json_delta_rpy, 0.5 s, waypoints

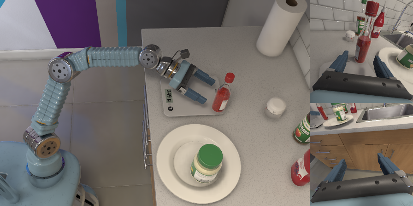R 326 -251 928, 81 40 -42, 45 -89 2, 94. L 667 344 995, 92 -27 -28, -28 -96 0, 76. Camera 543 -318 1896, -4 54 -84, 99 15 5

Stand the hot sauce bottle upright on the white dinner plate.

{"right": {"position": {"x": 0.2, "y": 0.0, "z": -0.1}}, "left": {"position": {"x": 66.7, "y": -20.1, "z": -19.6}, "rotation": {"roll": 0.0, "pitch": -0.2, "yaw": 0.1}}}
